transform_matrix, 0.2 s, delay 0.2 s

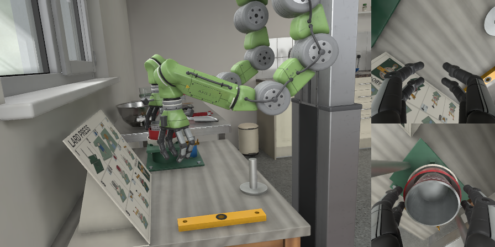R 485 -160 145, 0 0 -100, 72 -69 0, 123, tips 19 -70 147, 18 70 147, -18 69 147, -18 -70 147. L 446 141 118, -1 0 -100, -66 75 0, 37, tips 18 27 146, 18 -26 147, -18 -26 147, -18 27 147. Base. Camera 480 1002 399, -8 -98 -21, -99 10 -7
right matrix: 0.693 0.721 -0.001 0.485 0.721 -0.693 0.003 -0.160 0.001 -0.003 -1.000 0.145; gripper: 0.123; thumb: 0.019 -0.070 0.147; index: 0.018 0.070 0.147; middle: -0.018 0.069 0.147; ring: -0.018 -0.070 0.147
left matrix: -0.749 -0.662 -0.005 0.446 -0.662 0.749 0.001 0.141 0.003 0.004 -1.000 0.118; gripper: 0.037; thumb: 0.018 0.027 0.146; index: 0.018 -0.026 0.147; middle: -0.018 -0.026 0.147; ring: -0.018 0.027 0.147
base: 0.000 0.000 0.000

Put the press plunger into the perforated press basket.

right matrix: 0.692 0.722 -0.002 0.485 0.722 -0.692 0.003 -0.160 0.001 -0.003 -1.000 0.162; thumb: 0.018 -0.069 0.147
left matrix: -0.963 -0.269 -0.003 0.391 -0.269 0.963 0.002 0.153 0.002 0.003 -1.000 0.132; middle: -0.018 -0.027 0.147
